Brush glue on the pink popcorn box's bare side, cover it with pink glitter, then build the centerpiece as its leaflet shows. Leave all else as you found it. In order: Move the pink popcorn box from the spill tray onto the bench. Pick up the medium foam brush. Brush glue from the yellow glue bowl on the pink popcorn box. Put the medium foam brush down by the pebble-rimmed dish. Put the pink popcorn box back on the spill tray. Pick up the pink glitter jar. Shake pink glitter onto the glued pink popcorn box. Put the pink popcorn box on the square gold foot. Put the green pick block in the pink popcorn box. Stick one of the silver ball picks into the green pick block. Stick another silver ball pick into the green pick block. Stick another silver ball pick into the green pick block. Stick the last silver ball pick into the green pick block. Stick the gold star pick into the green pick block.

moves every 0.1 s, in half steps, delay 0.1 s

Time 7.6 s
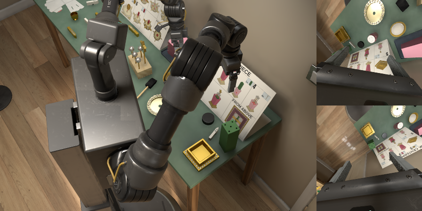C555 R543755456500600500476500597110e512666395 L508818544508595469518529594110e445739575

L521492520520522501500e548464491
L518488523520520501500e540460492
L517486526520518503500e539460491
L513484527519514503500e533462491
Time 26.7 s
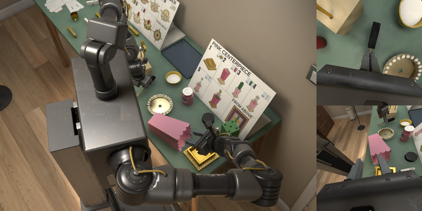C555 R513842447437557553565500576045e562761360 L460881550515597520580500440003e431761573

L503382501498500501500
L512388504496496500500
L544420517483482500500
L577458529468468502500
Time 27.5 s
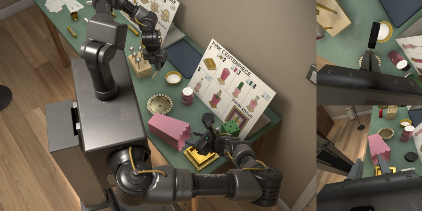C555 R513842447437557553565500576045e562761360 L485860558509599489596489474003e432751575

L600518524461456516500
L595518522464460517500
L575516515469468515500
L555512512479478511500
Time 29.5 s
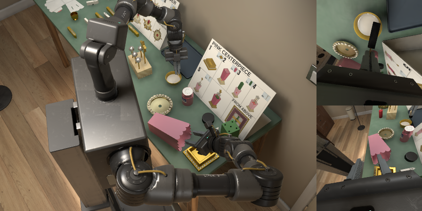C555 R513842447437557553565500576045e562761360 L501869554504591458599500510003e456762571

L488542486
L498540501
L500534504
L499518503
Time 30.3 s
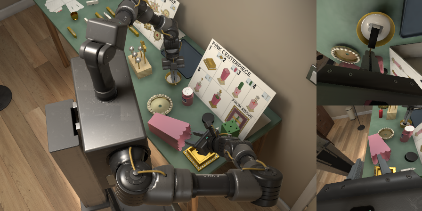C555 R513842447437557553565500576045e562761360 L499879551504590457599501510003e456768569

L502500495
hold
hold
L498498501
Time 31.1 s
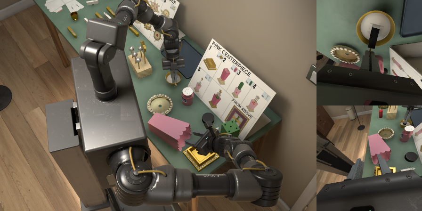C555 R513842447437557553565500576045e562761360 L499879551504590457599501510003e456768569

L500500504
L500500500
hold
L500498496
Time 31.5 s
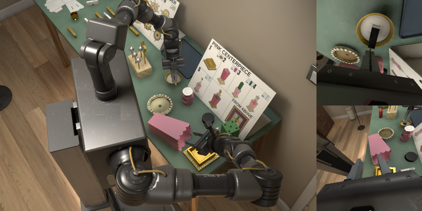C555 R513842447437557553565500576045e562761360 L499879552504590457599501510003e456768569

L501498493
L501500491
L501500491
hold
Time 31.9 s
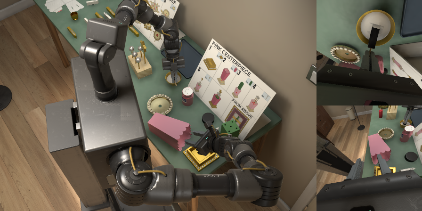C555 R513842447437557553565500576045e562761360 L499879550504590457599501511003e456769569

hold
L499500503
L500500504
L499500507
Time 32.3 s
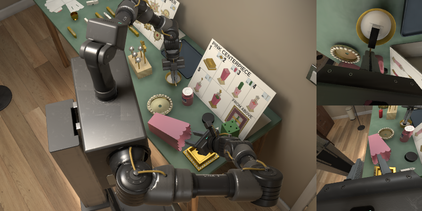C555 R513842447437557553565500576045e562761360 L499879551504590457599501510003e456769569

L499496507
L498478501
L500460496
L501448491
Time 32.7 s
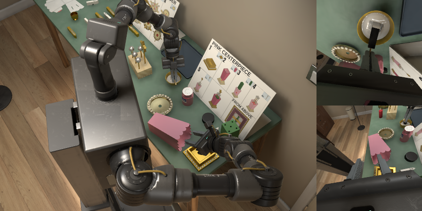C555 R513842447437557553565500576045e562761359 L499877551504590457599500511003e455768570

L500446489
L500448489
L501458493
L501474497
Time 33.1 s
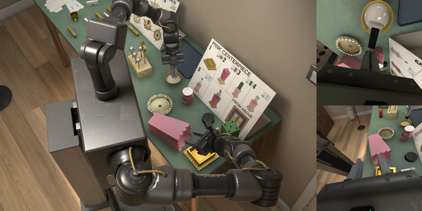C555 R513842447437557553565500576045e562761359 L499865549504590457599500511003e450760572

L499490498
hold
hold
hold
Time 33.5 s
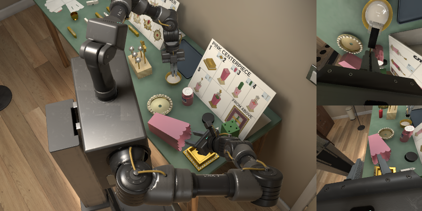C555 R513842447437557553565500576045e562761360 L499864549504590457599501511003e449760573

hold
hold
hold
R491526506 L500468500
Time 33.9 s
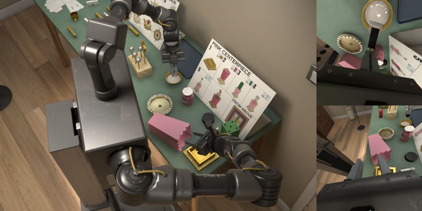C555 R513842447437557553565500576045e562761360 L499864549504590457599501511003e449760573

R485552510 L500438496500504500500
R479574513 L497420482503518497500e482456509
R484580509502502499500 L493424462509534494500
R487574505 L491444445511550491500
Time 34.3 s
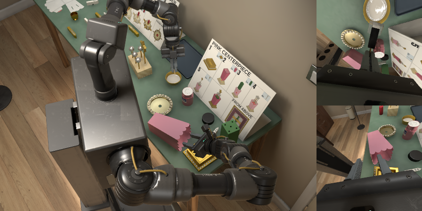C555 R510855450437556553565500576045e558772364 L498850546501591459600498499003e446752574

R493558503 L489468435512560493500
R497532503 L488482427512566493500
L490484427510566494500
L487486425509566494500
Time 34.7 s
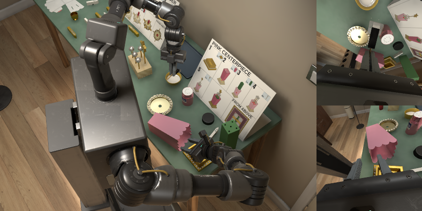C555 R509863450437556554565500576045e555778366 L496845532491595469589494455003e452752574

L486486424507566497500
L485486420506566500500e586506478
L484488418504566500500e600498470
L483488414501568502500e613484461
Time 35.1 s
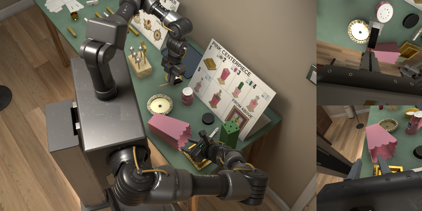C555 R509863450438556554565500576045e556778366 L493842518482596479564496423003e463753571

L479488411500568504500e629472446
L473488412499568507500e637476427
L469492413499566509500e630496415
L465492413496564510500e621504404
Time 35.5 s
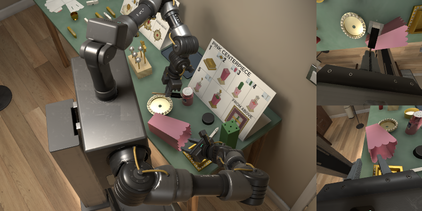C555 R509863450438556554565500576045e556778366 L488840498470595493515497401003e495749556

L463494418494560511500e611498397
L465496434496548510500
L472496453497536508500
L483498474
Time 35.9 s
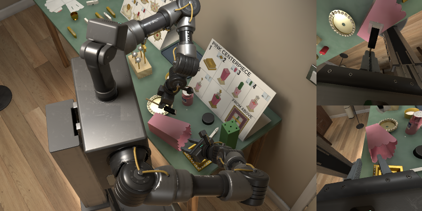C555 R509863450438556554565500576045e556778366 L481839484463593502479494402003e514750537

L493500492498506501500
hold
L501500502
hold
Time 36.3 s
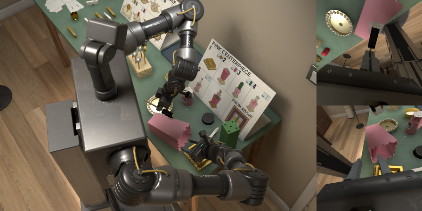C555 R509863450438556554565500576045e556778366 L480839483462593502477493403003e515751536

hold
hold
hold
hold
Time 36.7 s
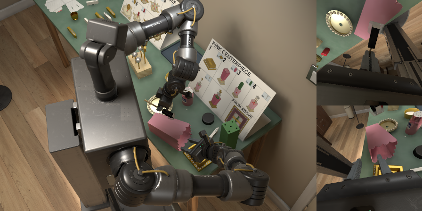C555 R509863450438556554565500576045e556778366 L480839483462593503477493403003e515751536

R500500500
hold
R498506501
R489526509
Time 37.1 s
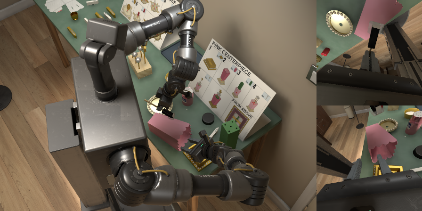C555 R509863450438556554565500576045e556778366 L480839483462593502477493403003e515751536

R478548520
R464566529
R460570534498500501500
R460556534
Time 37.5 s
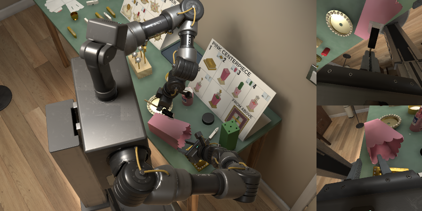C555 R503875455437556554565500576045e549788373 L480839483462593502477493403003e515751536

R463542530
R469532525
R473526524
R486514514
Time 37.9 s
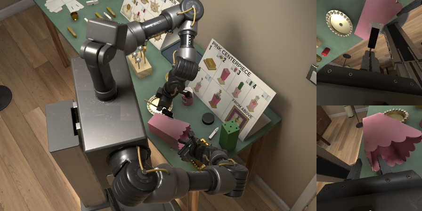C555 R496882461437556554565501576045e543795380 L480839483462593502477493403003e515751536

R493504505
hold
hold
hold
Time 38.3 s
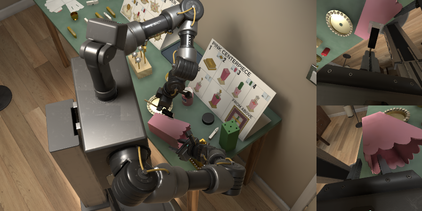C555 R495883462437557554565501576045e542795380 L480839483462593502477493403003e515751536

hold
R500500500500500500460
R500500500500500500460
R500500500500500500460
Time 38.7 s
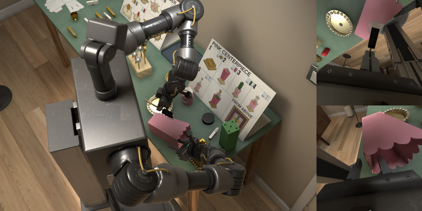C555 R495883462437557554565501576044e542795380 L480839483462593502477493403003e515751536

hold
R500500500500500500471
hold
hold
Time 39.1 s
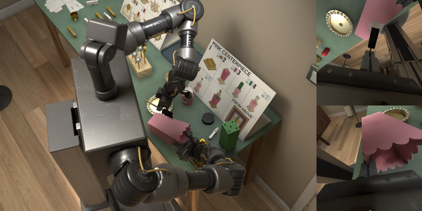C555 R495883462437557554565500576002e542795380 L480839483462593502477493403003e515751536

hold
hold
hold
L484512515
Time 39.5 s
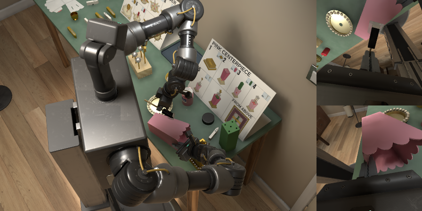C555 R495883462437557554565500576002e542795380 L480839483462593502477493403003e515751536

L467524531500502500500
L450534546
L444538553500502500500
L438540555
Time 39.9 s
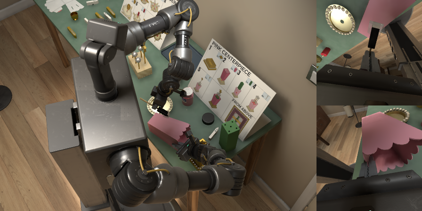C555 R495883462438557554565500576002e542795380 L472845491462592503476493403003e507757543

L440540554500502500500
L440540554e434530546
L443542551500502500500
L459548536
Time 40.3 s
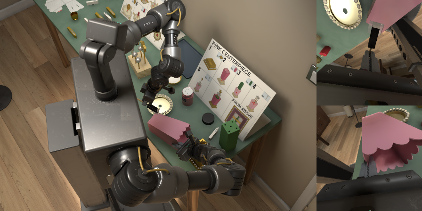C555 R495883462438557554565500576002e542795380 L460854502462592503475493404003e493764554

L478552520
L498548505
L509538494
L515522490
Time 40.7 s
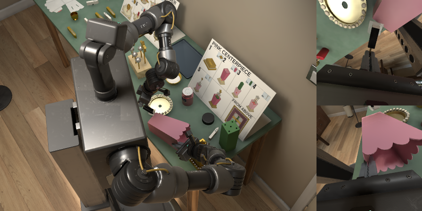C555 R495883462438557554565500576002e542795380 L457864504462592503475493404003e488770555

L520508485
L536498477500500500500
L547494468
L540496475
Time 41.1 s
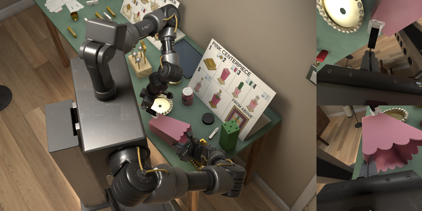C555 R496883461438557555566500575002e542795379 L462863501461592504475494403004e494771550

L523500487
hold
hold
hold
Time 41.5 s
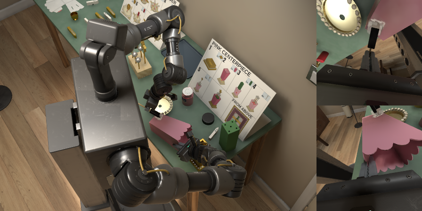C555 R496883461438556555567500575002e542795379 L465863499461592504475494403003e496770549

L527496482
L547492468
L561488460
L563488457
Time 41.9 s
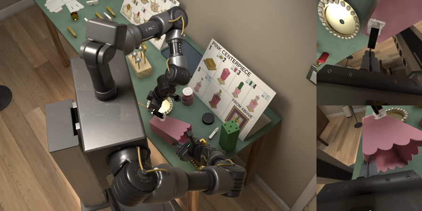C555 R496883461438556555566500575002e542795379 L472862495461592504475494403004e501769545

L559488459e545482458
L557488460
L558488461
L560488461
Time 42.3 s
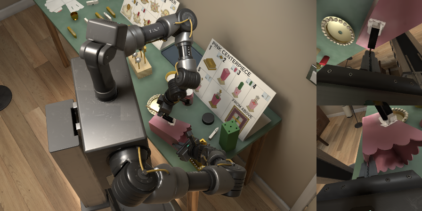C555 R496883462438556555566500575002e542795379 L481859488461592504475493404003e508766539

L558488462
L556490462
L546492469
L536490477
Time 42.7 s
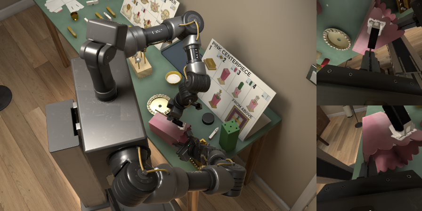C555 R496883462438556555566500575002e542795380 L493857480461592504475493403003e516763530

L521478487
L502464499e510462498
R500500500 L463474515e497472514
L429492527
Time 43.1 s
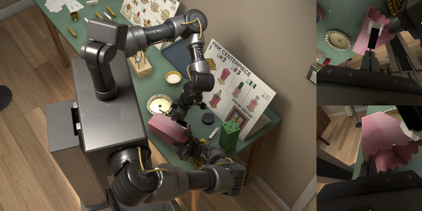C555 R495883462437557554565500576002e542795381 L494852479462592504474493404003e517758529

L410508534
L409510537
L408514535
L412516533
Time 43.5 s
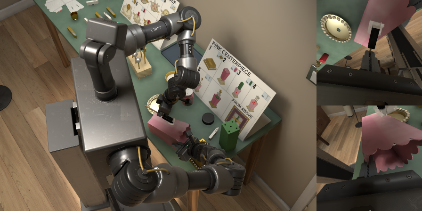C555 R495883462438557554565500576002e542795380 L475854486462592503475493404003e510763538

L410520534
L410522534
L408526535
L416528532
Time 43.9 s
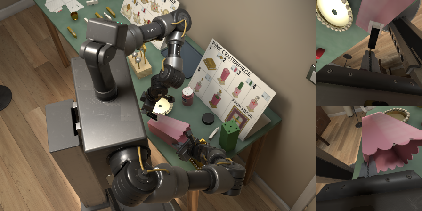C555 R495883462438557554565500576002e542795380 L457858493462592503474493404003e499772545

L448532517e464534512
L488532498
L513520488
L521506483
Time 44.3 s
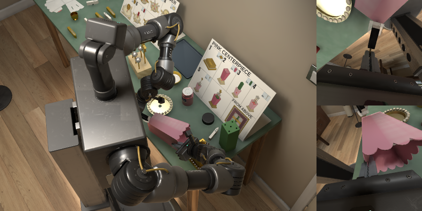C555 R495883462437557554565500576002e542795380 L451864495462592503474493404003e495778546

L531496475
L542492466
L550488458
L553488455
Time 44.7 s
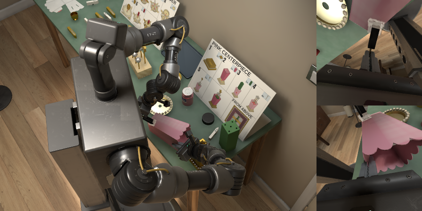C555 R495883462437556554565500576002e542795380 L459863488462592503475493404003e503776540

L551488456
L552488457
L549488456e546476449
L549488456e547468451
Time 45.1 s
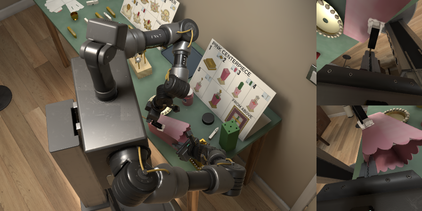C555 R495883462437556554565500576002e542795380 L470860480461592504475493404003e512773530

L549488456
L550488458
L550488458
L548490459
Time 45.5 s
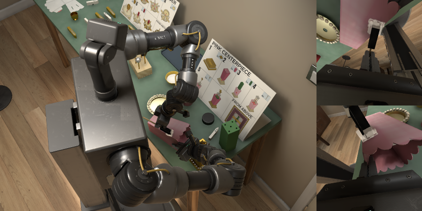C555 R495883462437556554565500576002e542795380 L480858471461592504475493404003e519768521

R500500500500500500500 L540492466
L531490475
L518476486
L503464501
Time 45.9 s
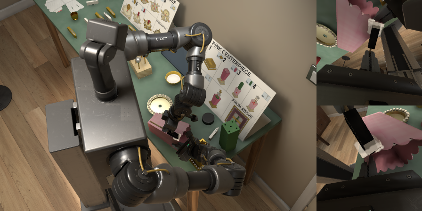C555 R495883462437556554565500576002e542795380 L486856465462592503475493404003e522766517

L475474529
L452494558
L439508574
L439512579
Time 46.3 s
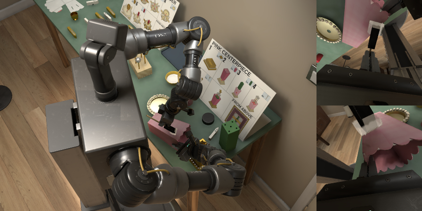C555 R495883462437556554565500576002e542795380 L480852473462592503474493404003e520763522

L440514576e451510570
L442516575
L441520573e429520576
L440522576e417522577
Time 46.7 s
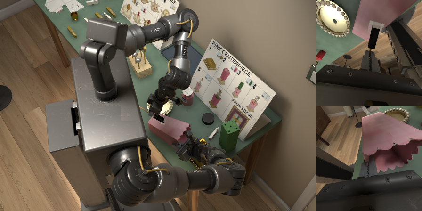C555 R495883462437556554565500576002e542795380 L467856490462592503475493404003e505767542

L440526576
L444528570
L470532542
L498532512
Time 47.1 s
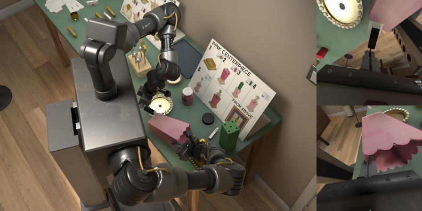C555 R495883462438557554565500576002e542795380 L457861503461592503475493404003e492769553

L515522490
L519508484
L531496476
L543492472
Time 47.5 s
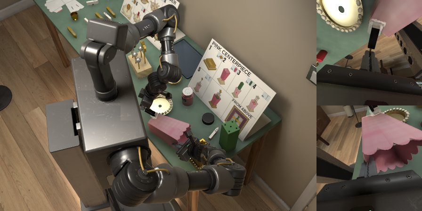C555 R496883462438556554565500576002e542795380 L460864501462592503474493404003e492771552

L532492478
hold
hold
hold
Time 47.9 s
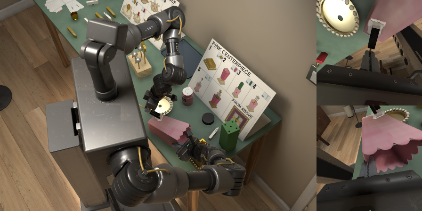C555 R495883462437556554565500576002e542795380 L465863498462592503474493404003e496771549

hold
L500500500
L505500496
L522498485
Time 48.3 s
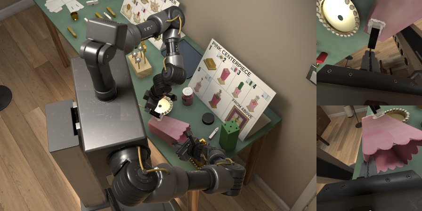C555 R495883462437556554565500576002e542795380 L465863498462592503475493404003e496771549

L539496473
L534496478
hold
L505502496
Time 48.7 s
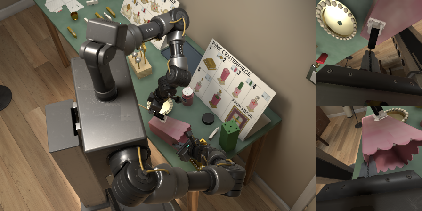C555 R496883461438556555566500575002e542795380 L470862494461592504475494403003e501770545

hold
hold
L524498484
L546492469
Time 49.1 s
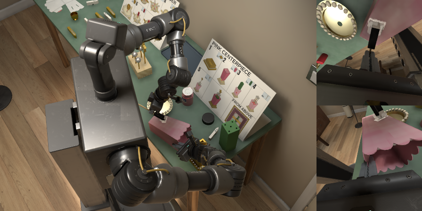C555 R496883461438556555566500575002e542795379 L471862494461592504475494403003e502770544

L563490457
L561490458
L559490459
L558488462e543480452
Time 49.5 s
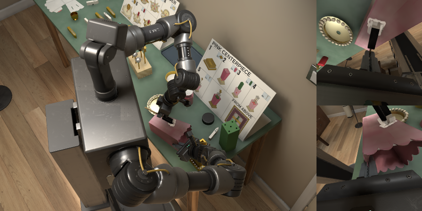C555 R496883462438556555566500575002e542795380 L482860486461592504475493403003e509768537

L558488461
L555490460
L545492467
L534490478
